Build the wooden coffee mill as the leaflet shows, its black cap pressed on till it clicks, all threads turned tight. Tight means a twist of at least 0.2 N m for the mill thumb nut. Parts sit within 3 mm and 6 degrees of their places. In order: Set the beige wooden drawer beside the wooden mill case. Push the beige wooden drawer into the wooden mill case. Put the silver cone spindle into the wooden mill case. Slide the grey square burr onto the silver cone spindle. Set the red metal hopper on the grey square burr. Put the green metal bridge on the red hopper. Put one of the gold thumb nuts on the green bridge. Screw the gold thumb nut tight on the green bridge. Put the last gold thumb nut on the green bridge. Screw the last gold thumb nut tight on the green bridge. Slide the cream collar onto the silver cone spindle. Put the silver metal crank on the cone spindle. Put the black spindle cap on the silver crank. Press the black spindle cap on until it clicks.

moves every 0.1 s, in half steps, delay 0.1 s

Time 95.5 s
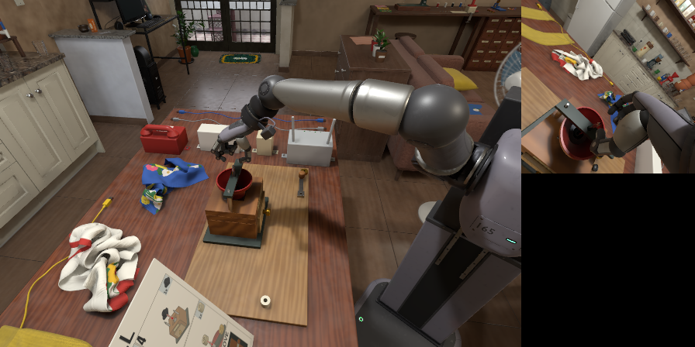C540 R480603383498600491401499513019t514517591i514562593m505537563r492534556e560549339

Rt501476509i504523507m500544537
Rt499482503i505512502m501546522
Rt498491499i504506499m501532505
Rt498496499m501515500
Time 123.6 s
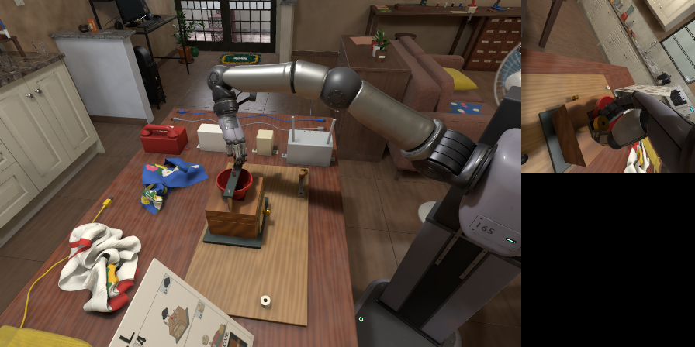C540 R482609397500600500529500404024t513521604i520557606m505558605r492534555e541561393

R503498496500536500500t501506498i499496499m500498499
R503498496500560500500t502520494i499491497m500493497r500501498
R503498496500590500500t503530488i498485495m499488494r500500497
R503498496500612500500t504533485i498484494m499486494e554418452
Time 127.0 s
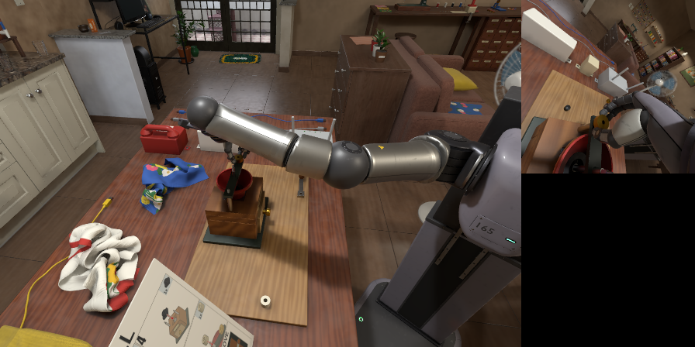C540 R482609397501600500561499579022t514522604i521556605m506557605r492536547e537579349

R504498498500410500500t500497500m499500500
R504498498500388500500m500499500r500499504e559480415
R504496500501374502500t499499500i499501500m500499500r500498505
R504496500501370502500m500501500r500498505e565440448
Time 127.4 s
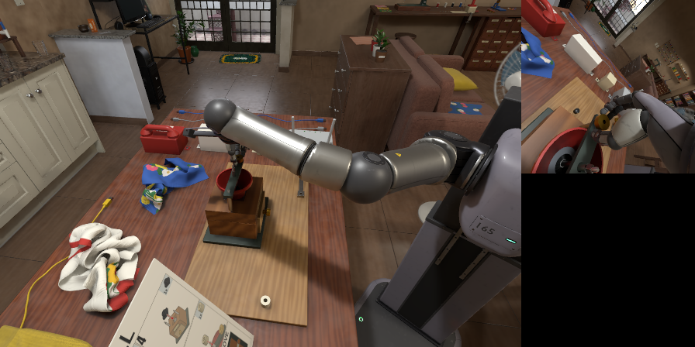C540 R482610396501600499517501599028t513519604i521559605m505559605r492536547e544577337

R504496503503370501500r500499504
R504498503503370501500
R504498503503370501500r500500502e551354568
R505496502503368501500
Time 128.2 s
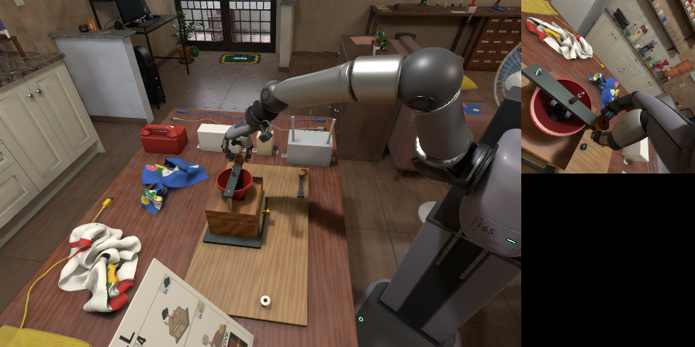C540 R482610397501600500403501526029t513519604i520560605m505560605r492534554e562538356

R501498497499366503500e465518606
R502496499499368503500e446540578
R502498499499368503500e440554572
R503498501501368502500
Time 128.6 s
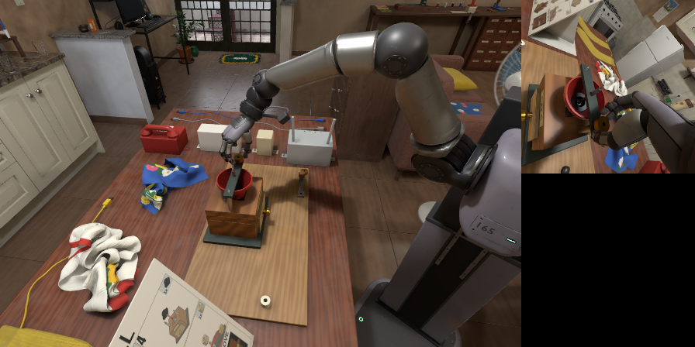C540 R482610397500600500414500448029t513519604i520560605m505560605r492534555e558538378

R503500501500368500500
R503498501500372500500
R503498501500388500500
R503496501500410500500
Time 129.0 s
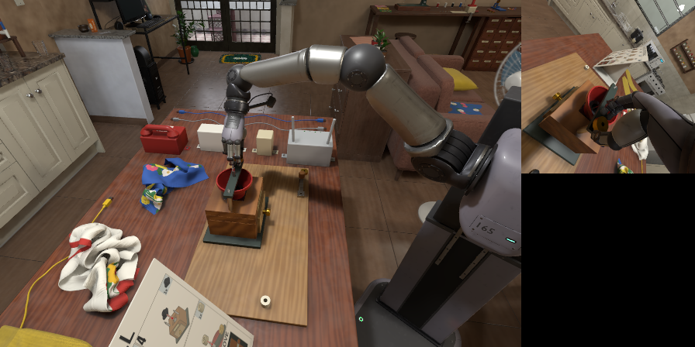C540 R482610397500600500478500402029t513519604i520560605m505560605r492534555e547551390

R504496500500444500500
hold
hold
hold
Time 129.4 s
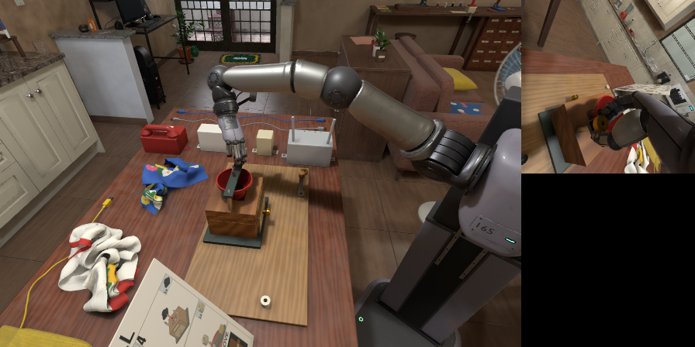C540 R482610397500600500528500404029t513519604i520560605m505560605r492534555e541561393

hold
Rt500504500i500496500m500497500
R502498499500502500500m500496500
R502498499500508500500t500504500i500495500m500496500
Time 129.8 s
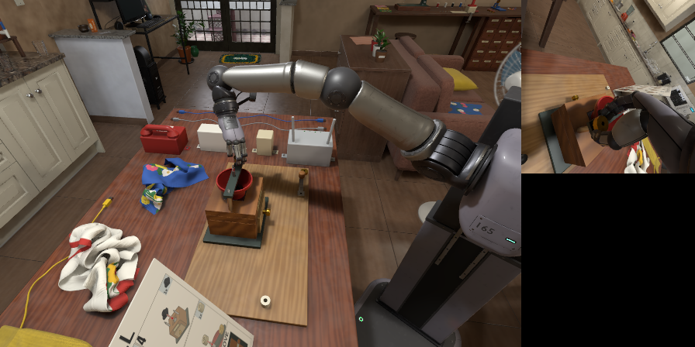C540 R482609397500600500529500404026t513520604i520558605m505559605r492534555e541561393

R504498498500516500500t500499500i500496500m500496500
R503498496500536500500t500503500i500499500m500499500
R503498496500560500500t502517495i499493498m500494498r500500498e531446491
R503498496500590500500t502523493i498492497m500492497
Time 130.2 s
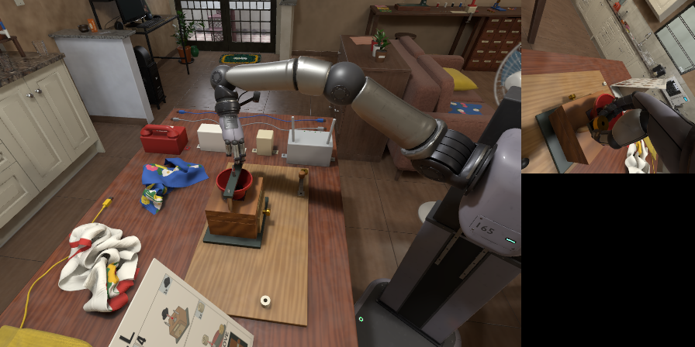C540 R482610397500600500520500402022t513520605i520554605m505555605r492534555e543558393

R503498496500612500500t503523492i498491497m499491496r500500497e557416461
R503498496501626502500t503526490i498489496m499490495
R501496497501632502500t504529487i498487495m499488494r500500498e558430425
R501496497500632500500t505532485i498486494m500487494r500500498
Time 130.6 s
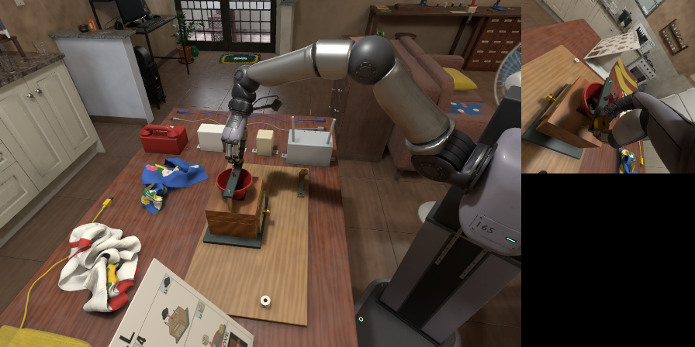C540 R482610397500600500451500413017t512524604i519553605m505554604r492534552e552545388

R501498497500632500500t505534483i498484493m500486493r500500498e541464388
R501498497500632500500t505535482i498483493m500484492r500500498
R502498499501634502500t505533484i498485494m499486493r500500498
R502498499503634501500t505529486i498487495m498486494r500501498e503544338
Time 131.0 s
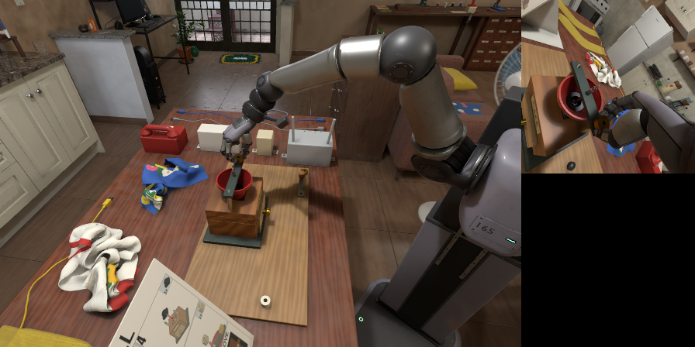C540 R482610397500600500407500464016t511525604i520552604m506555604r492534550e560537370

R502496499503632501500t506526489i498489496m498487495
R500498500503630501500t505523490m500488495r500501499
R500498500501630502500t504522491i497489496m500489495r500501499e465646367
R502498499499632503500t503521492
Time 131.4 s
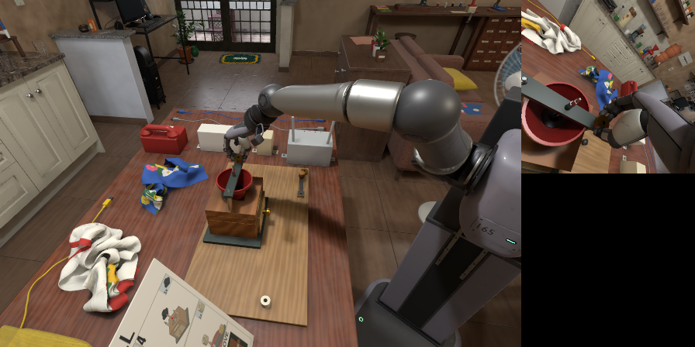C540 R482610397501600501414501551017t513525604i521553605m505555604r492535548e559548342

R502498499501634502500m499490496r500501499
R502498499501634502500t503524491i498488496m500489496e445618495
R503498501503634501500t503525489i499487495m500488495
R504498500503634501500t503526489
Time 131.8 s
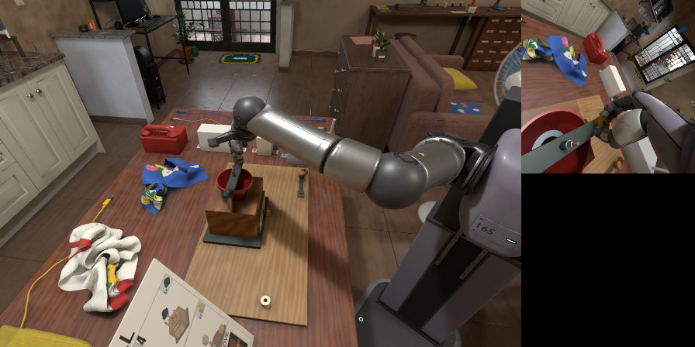C540 R482610397501600500476501597017t513525604i519554605m505555604r492536547e551572331

R504498500501630502500
R504498500501616502500m499487494e441518594
R504498500500594500500
R506496499500558500500
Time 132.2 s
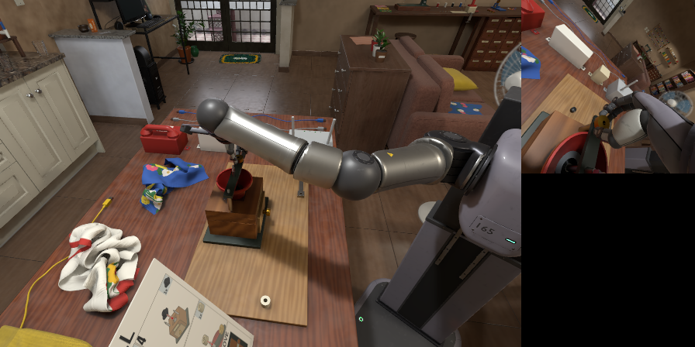C540 R481610397500600500549500587017t512525604i521553604m504555604r492536547e540580343

R506496499500528500500
Rt504527488
hold
hold
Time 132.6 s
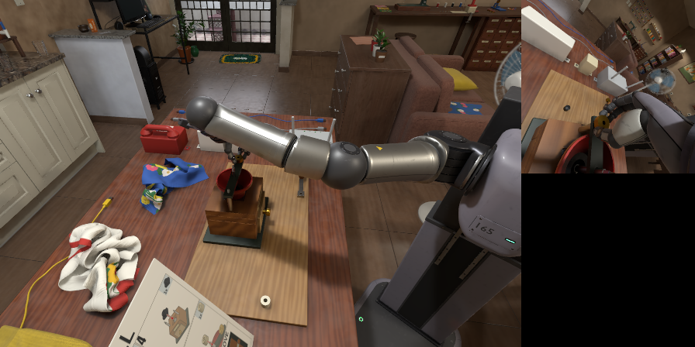C540 R482610397501600501564499577017t513525604i521553604m504555604r492536547e536580351

Rt502521492i498490497m501490496
R504496500498496501500t501507498i499497499m500497499
R504496500498492501500t500499500i500501500m500501500e507492492
R504498498500482500500t500498500i500502500m499502500e510484484
R504498498500462500500t500498500i500503500m499503500
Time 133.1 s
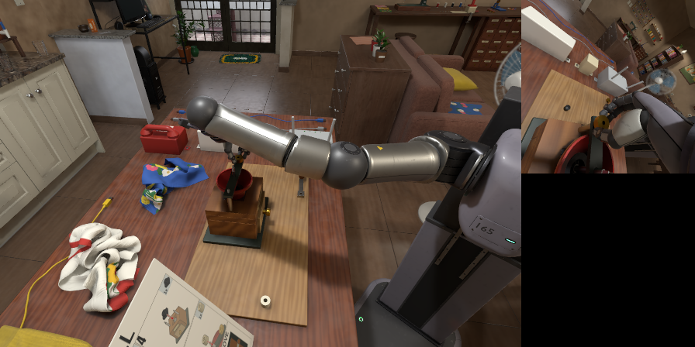C540 R482610397501600500563499578019t513523604i521554605m504555604r492536547e537580350

R504498498500438500500t500498500i500503500m499503500
R504498498500410500500e546490420
R504496498500388500500m500499500
R504496498501376502500t500498500i500501500m501500500r500499503
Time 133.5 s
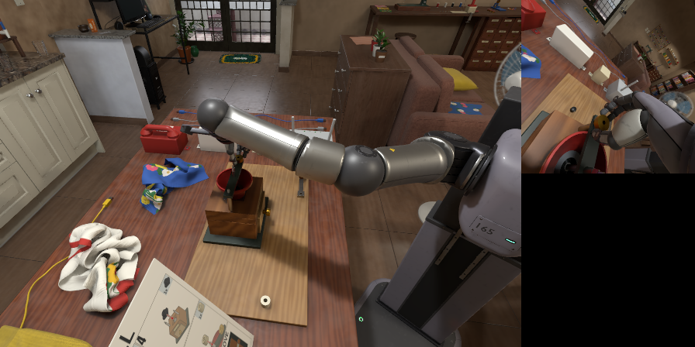C540 R482610397501600500534500594025t513521604i521558605m503559604r492536547e542577341

R504496500501370502500r500498505
R503498501503370501500m501501500r500499504e563402487
R504498503503370501500r500499503
R504498503503370501500i499501500r500500503e553354580
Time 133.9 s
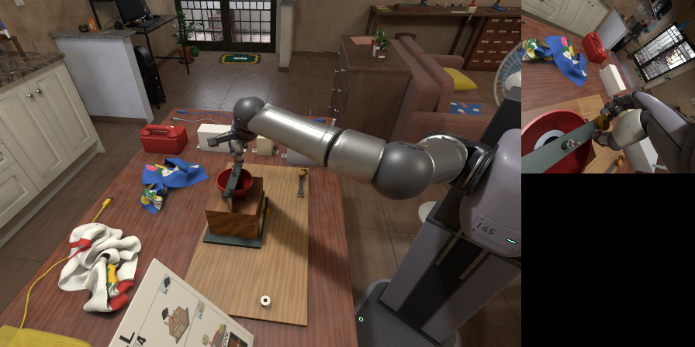C540 R482610396500600499459501591027t513519604i521558605m504559604r492534551e553565332

R504496503503368501500m501501501
R504496500503368501500r500500502e545366677
R504496498501368502500e536404698
R503496496499368503500i500501501r500499501e514452673
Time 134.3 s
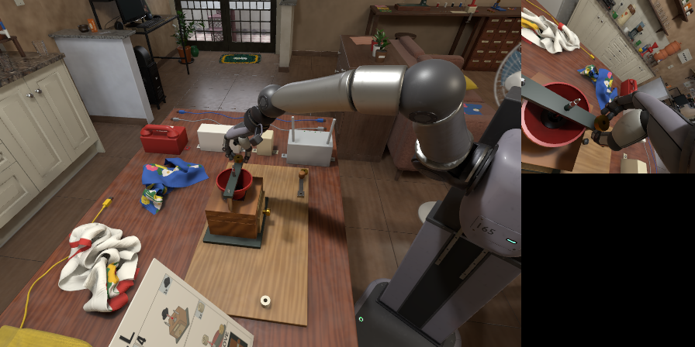C540 R482610397501600500410501544028t513519604i520559605m505560605r492534554e562540352

R501496497499366503500r500500501e482496625
R499498498499366503500r500500501e451530575
R499498498501368502500e439548561
R500498500499368503500e439556568
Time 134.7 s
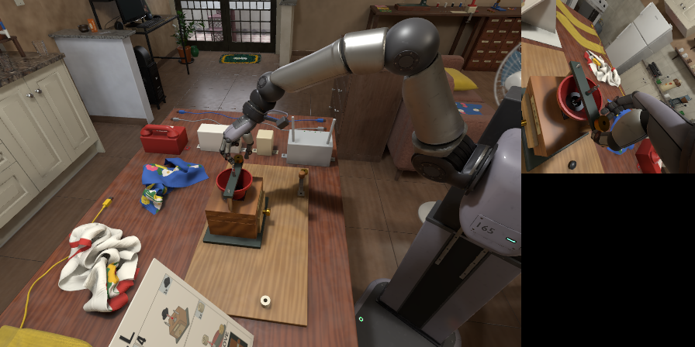C540 R482610397501600500410500457029t513519604i520560606m505560605r492534555e561536376

R503498501499368503500
R505498502498368501500
R505500502500372500500
R503498501500388500500
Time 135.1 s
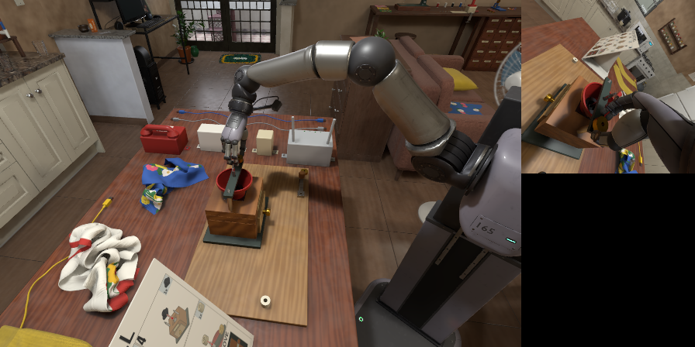C540 R482610397499600500469499405029t513518604i520560606m505560605r492534555e550546388

R503498501500410500500
R504496500500444500500
R504496500
R504496498500492500500
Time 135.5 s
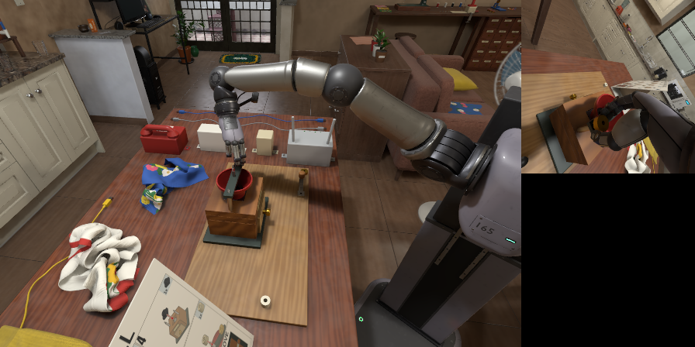C540 R482610397500600500526500403029t513518604i520560606m505560605r492534555e542560394

hold
hold
R502500499500502500500t500503501i500494500m500495500
R502498499500504500500t500504501
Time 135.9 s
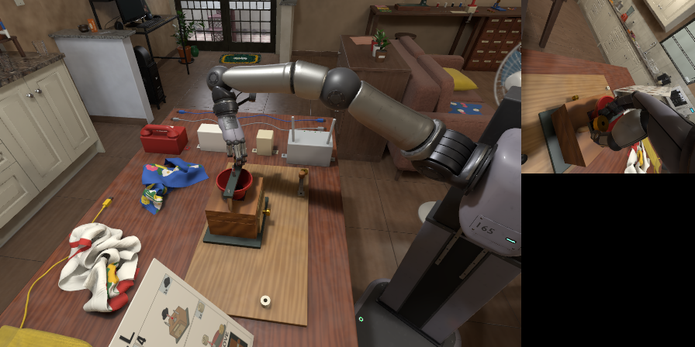C540 R482610397500600499530499404029t513518604i520560606m505560605r492534555e541561394

R504498498500508500500t500504501i500494500m500495500
R504498498500516500500t500506500m500496500
R504498498500536500500t501517495i499491497m500493497r500500499
R503498496500560500500t503531486i498484494m499486493r500500497
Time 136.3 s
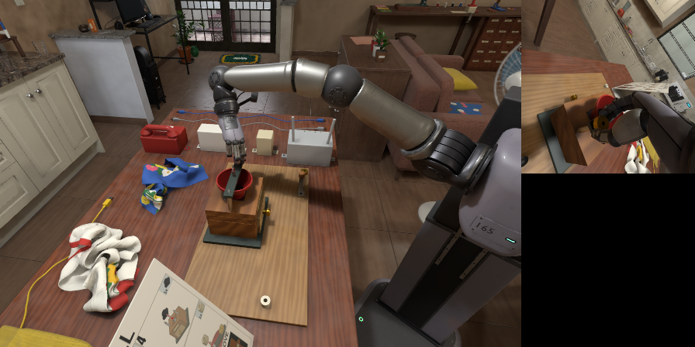C540 R482610397500600499525499403021t513521605i520554606m505555606r492534555e542560394

R503498496501590502500t504531486m499486493e547424478
R503498496501612502500t503524490i498489496m499489495e556416455
R501496497500626500500t503522492i497490497m500490496r500500498e552422426
R501496497500630500500t502519493i498492497m500492496r500500498
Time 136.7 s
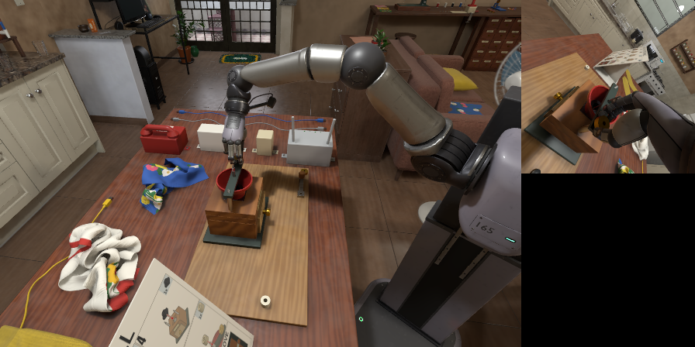C540 R482610397500600500469499405017t512524604i521552605m505554605r492534552e549548390

R499496498500632500500t503517494i498493497m500493497r500500498e545450395
R502496499501632502500t502515496i499494498m500494498r500500498
R502498499503632501500t503514496i499495498r500500498
R502498499502632499500t503517495i499492498m500492497r500500498
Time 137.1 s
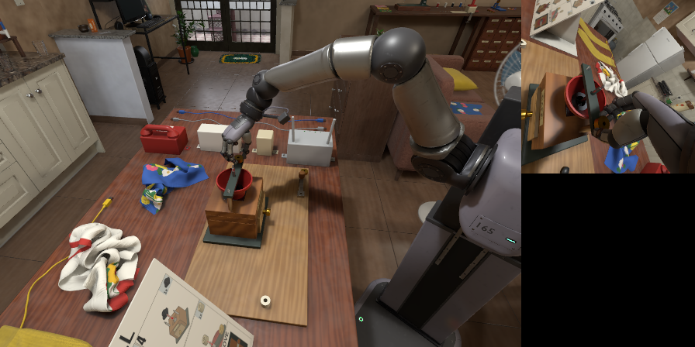C540 R482610397500600500415500447018t512523604i520553605m505554605r492534550e557538374

R502498499500632500500r500501498
R502498499501632502500t503519494i498490497m499490496
R502498499501630502500t503520493
R502498499501630502500t502519494r500501499e466648369
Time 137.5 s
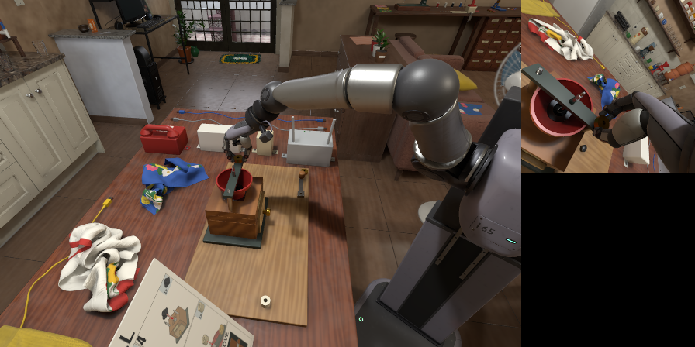C540 R482610397500600500406500533018t513524604i520553605m505554605r492535548e560543349

R502498499500632500500t502518494m500491496
R502498499500634500500
R503498501501634502500
R504498500503634501500t502517494i499491496e441590529
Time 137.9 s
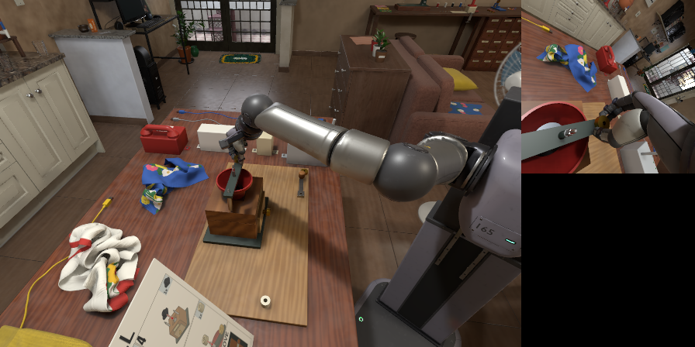C540 R482610397501600499457501590018t513524604i520553605m505554605r492536547e553568331

R504498500503634501500i499491497
R504498500503630501500
R504496500501616502500t503520492i498489496m499489495
R506496499500594500500t503522492i498488496m499488495
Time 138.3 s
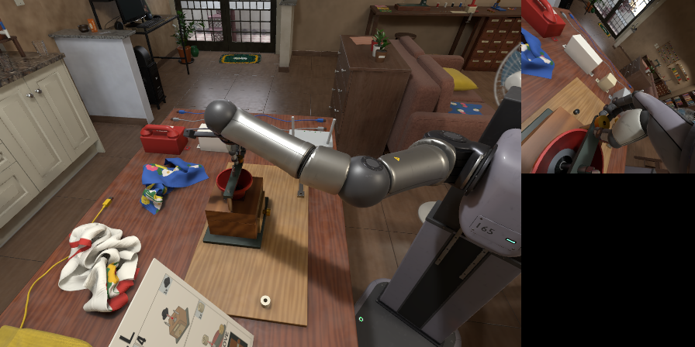C540 R481610397501600500534499594017t512524604i520553605m505555605r492536547e542580339

R506496499500558500500
R506496499500528500500t504524491i498487496m500488495
R505496497i497488496
Rt503522491i497489496m500489495
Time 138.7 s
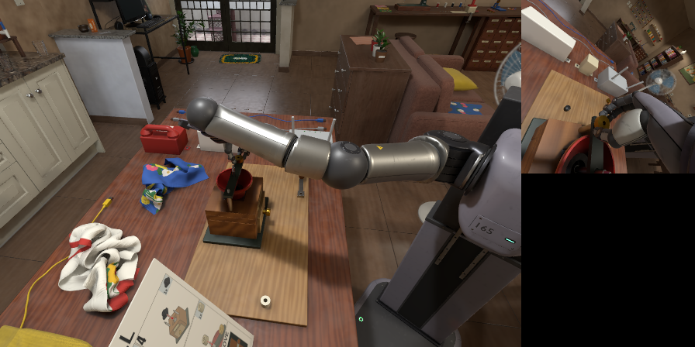C540 R482610397501600501564499577017t513524604i521552605m505554605r492536547e537580350

Rt502520493i498489496m500490496
Rt501515495i499492497m500493497
Rt500505499i500497499m500498499
R504498498498496501500t500499500i500501500m500501500
R504498498498492501500t500498500i500502500m500502500
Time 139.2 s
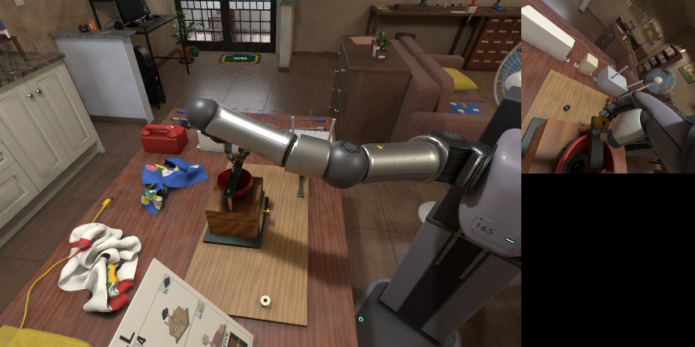C540 R482610397501600501564499577019t514523604i520554605m505555605r492536547e536580351

R504498498500484500500t500497500i499503500m500503500
R504498498500464500500t500496500i499504500m500504500
R502498499500438500500t499497500i500505500r500499504
R502498499500410500500i500503500
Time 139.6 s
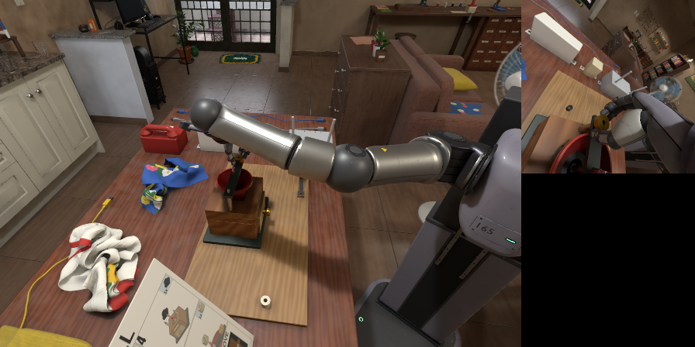C540 R482610397501600500552500585027t514519604i520558605m505558605r492536547e538580347

R504496498500388500500r500500505
R504496500501376502500t499500500r500499505
R504496500501370502500
R505496502503368501500r500499503
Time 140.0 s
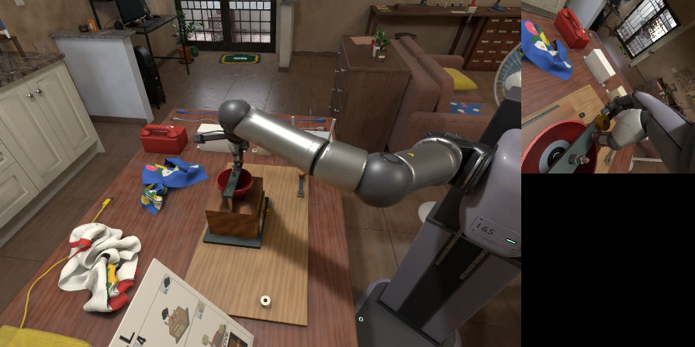C540 R482610397500600499498501600029t513518604i520560605m505560605r492535553e547575334

R505496502503368501500
R504498503504370503500e554350582
R504498503504370503500
R503498501503368501500e542368676
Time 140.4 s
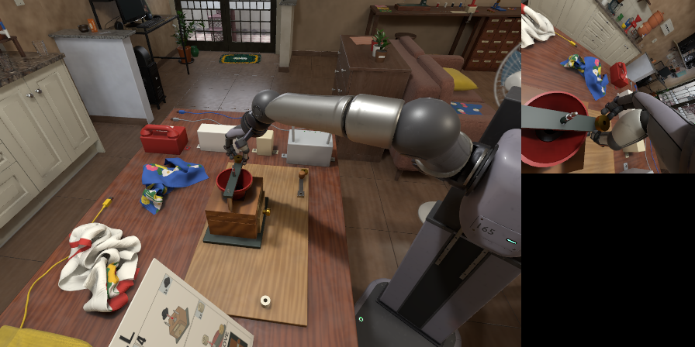C540 R482610397500600499427501568029t513518604i520560605m505560605r492534555e558553337

R502496499501368502500
R503496496501368502500e511452672
R501496497499368503500e482498622
R501496497501366502500e454530576
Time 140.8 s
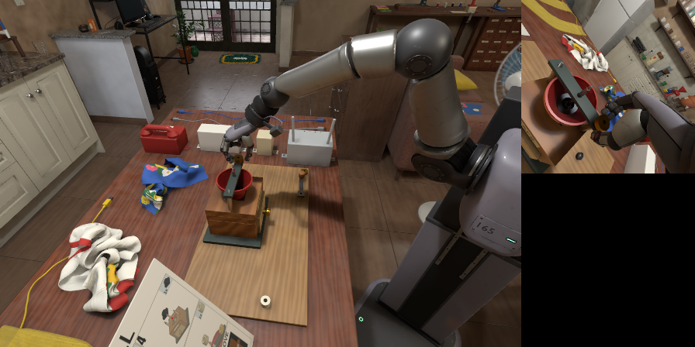C540 R482610397501600500401501486029t513518604i520560605m505560605r492534555e564534368

R499498498499366503500e439548561
R502498499499368503500
R503498501498368501500e439566573
R505498502500368500500
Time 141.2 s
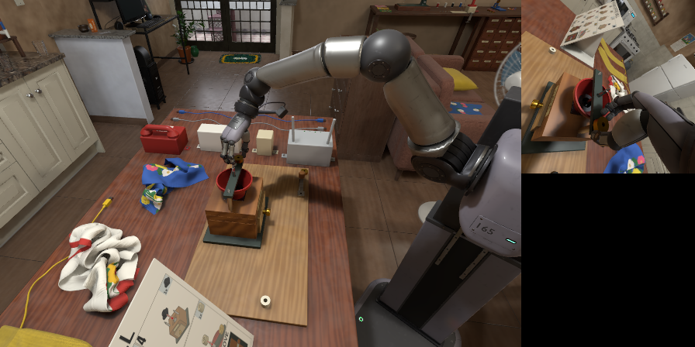C540 R482610396500600500442500419029t513518604i520560605m505560605r492534555e555541381

R505500502500372500500
R503498501500388500500
R503498501500410500500
R503496501500444500500
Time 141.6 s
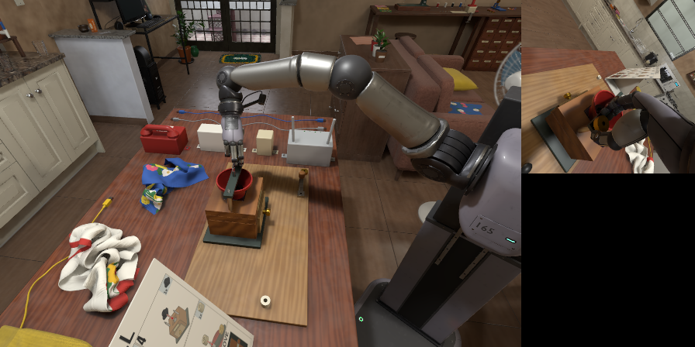C540 R482610397500600500512500401029t513518604i520560605m505560605r492534555e545555392

hold
hold
hold
R504498498
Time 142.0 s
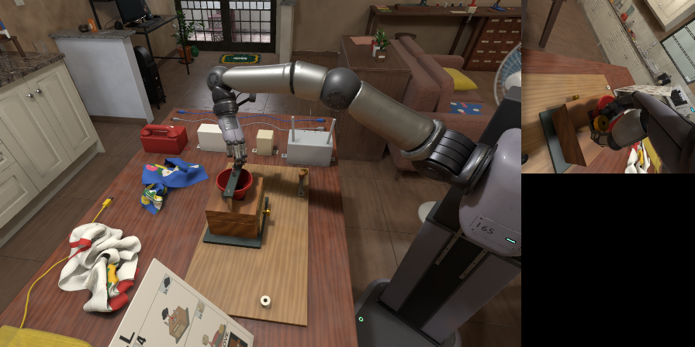C540 R482610397500600500529500404029t513518604i520560605m505560605r492534555e541561393

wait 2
Rt500504500i500496500m500496500
R502498499500502500500t500509500i500491500m500492500
R501498497500504500500t501511498i500494499m500495499r500500499
R501498497500506500500t502526491i499488496m500489495r500500498
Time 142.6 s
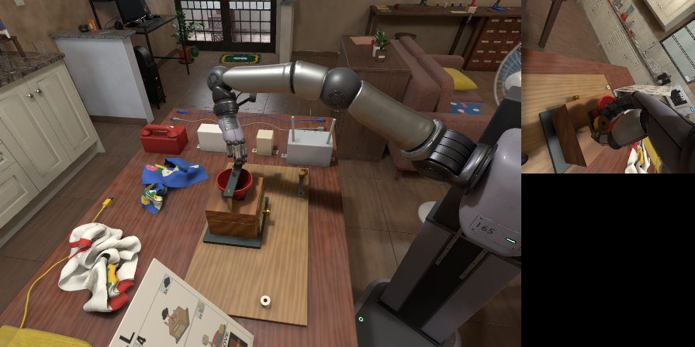C540 R482610397500600500529500404023t513521605i520556606m505556605r492534555e541561393

R503498496500510500500t505538479i497482492m499483490r500500497
R503498496500520500500t506540476i497480491m499482490
R504498495499538503500t507541476i497478490m500480490r500500498
R504496495501560502500i497477490m502481491r500500498
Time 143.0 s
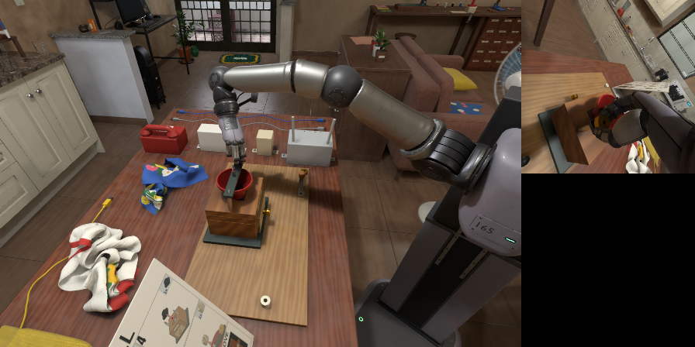C540 R482610397500600500523500403016t512525604i520555605m503553603r492534553e542560393

R503496494500586500500r500500498e546430480
R502496495500606500500t504540476m503484492r500500498
R503496496500620500500e550428431
R504496495500624500500t504541475r500500498e547436408
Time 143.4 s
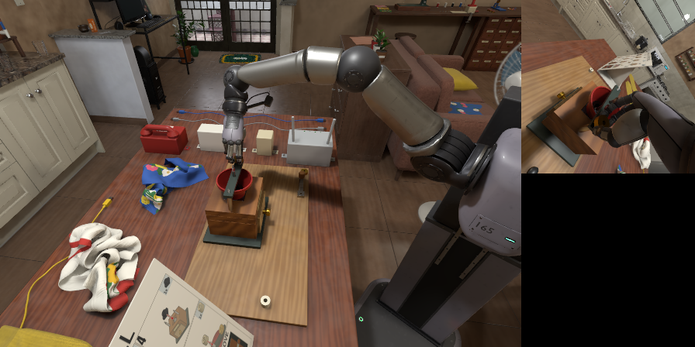C540 R482610397500600500486500401015t514525604i519554605m500550603r492534551e549548390

R502496495500626500500
R500496496501626502500e538466392
R500496496501628502500t503540476m505484491r500501499
R500496496501628502500
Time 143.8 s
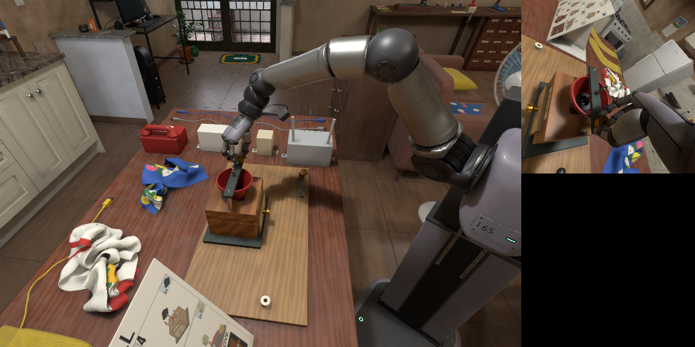C540 R482610397500600500417500444014t514526604i520554605m499550604r492534549e557539374

R501496497501626502500
R499496498501626502500t504539476m505482490r500501499
R500496500501626502500
R500496500501626502500
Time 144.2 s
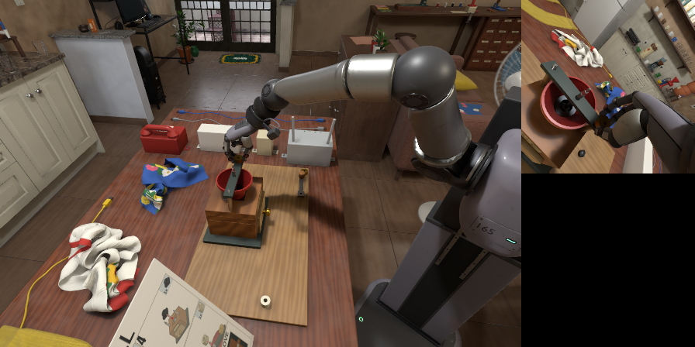C540 R482610396500600500401500516014t511526603i520553605m500552604r492535548e560542351

R500496500500624500500t503533482i496481492m503483491r499501499e464646392
R500496500500626500500t502528487i496484494m503486493
R502496499501626502500t504532484i496481492m501483492
R503496496501624502500t508537480i498480491
